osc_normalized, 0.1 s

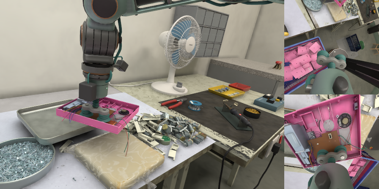R 589 -481 106, 0 1 -100, -96 27 0, 0. L 544 -22 289, -17 -54 -83, -96 -10 26, 40. Camera 479 -59 338, 1 -94 -34, -99 -6 13

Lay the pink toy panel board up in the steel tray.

[0.045, -0.041, 0.004, -0.002, 0.001, 0.171, 1.00, 0.000, 0.000, 0.000, 0.000, 0.000, 0.000, -1.00]
